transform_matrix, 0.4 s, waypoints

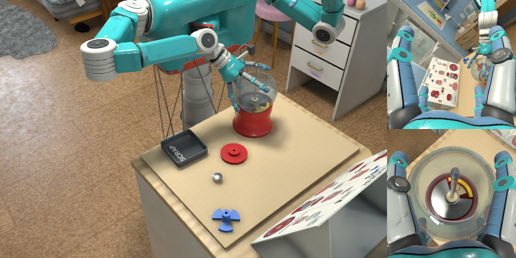R 454 -78 155, 48 52 -71, 20 -85 -49, 126, tips 0 -79 120, 79 0 120, 0 78 120, -79 0 120. L 375 118 410, 35 -93 -7, -94 -35 0, 126, tips 0 73 123, 73 0 123, 0 -73 123, -73 0 123. Camera 1170 -707 863, -64 37 -68, 53 85 -4
right matrix: 0.858 0.196 0.475 0.454 -0.092 -0.851 0.517 -0.078 0.506 -0.487 -0.712 0.155; gripper: 0.126; thumb: 0.000 -0.079 0.120; index: 0.079 0.000 0.120; middle: 0.000 0.078 0.120; ring: -0.079 0.000 0.120
left matrix: 0.023 -0.935 0.354 0.375 -0.067 -0.355 -0.933 0.118 0.998 -0.002 -0.071 0.410; gripper: 0.126; thumb: 0.000 0.073 0.123; index: 0.073 0.000 0.123; middle: 0.000 -0.073 0.123; ring: -0.073 0.000 0.123

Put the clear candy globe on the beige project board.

right matrix: 0.857 0.195 0.477 0.454 -0.094 -0.851 0.516 -0.078 0.507 -0.487 -0.711 0.155; gripper: 0.110; thumb: 0.000 -0.064 0.124; index: 0.064 0.000 0.125; middle: 0.000 0.062 0.124; ring: -0.062 0.000 0.124
left matrix: 0.023 -0.935 0.354 0.375 -0.067 -0.354 -0.933 0.118 0.998 -0.002 -0.070 0.410
